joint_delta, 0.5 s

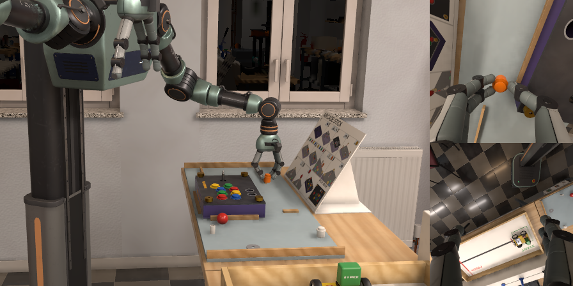R joints 28 98 125 -67 109 127, 330 -398 534, 0 0 -100, 0 100 0, 126, tips 0 -75 146, 12 74 147, -12 74 147. L joints -5 47 85 47 -81 34, 389 515 80, 0 1 -100, -79 -61 -1, 19, tips 0 19 145, 12 -18 146, -12 -17 146. Torso joints 906. Base. Camera 802 -1376 649, -30 93 -23, 95 31 2

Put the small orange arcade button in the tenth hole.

R500499500499501500500 L474375706371364533485t500491497i500507498m500507498 B500500500
